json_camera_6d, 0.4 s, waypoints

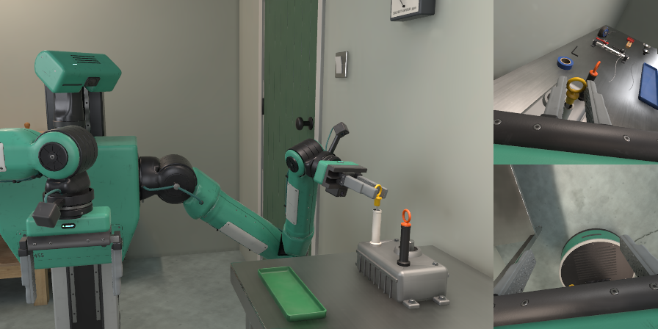R -258 187 708, 0 98 18, -97 4 -23, 110. L 259 55 946, 59 35 -73, -77 -2 -64, 23. Camera 392, 0 -98 -18
{"right": {"position": [-0.258, 0.187, 0.708], "rotation": [0.231, 0.173, -0.957, -0.973, 0.036, -0.228], "gripper": 0.110}, "left": {"position": [0.259, 0.055, 0.946], "rotation": [0.235, -0.938, -0.254, -0.771, -0.020, -0.636], "gripper": 0.023}}

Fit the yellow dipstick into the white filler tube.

{"right": {"position": [-0.257, 0.187, 0.708], "rotation": [0.231, 0.172, -0.958, -0.973, 0.037, -0.228], "gripper": 0.110}, "left": {"position": [0.259, 0.061, 0.945], "rotation": [0.235, -0.938, -0.254, -0.771, -0.020, -0.636], "gripper": 0.000}}
